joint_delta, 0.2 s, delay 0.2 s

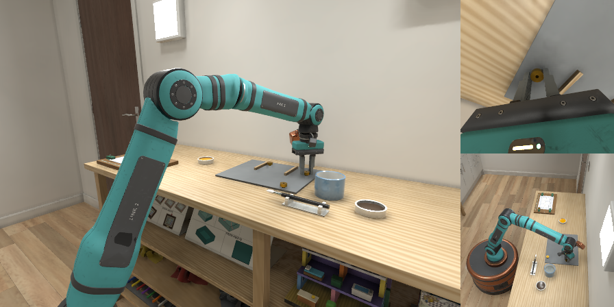R joints 1 21 82 0 76 -62, 866 -9 865, 0 0 -100, -87 49 0, 25. Base. Camera 36 -621 1180, 58 78 -23, 80 -60 -2

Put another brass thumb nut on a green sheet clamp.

R494492493500516486476 B500500500
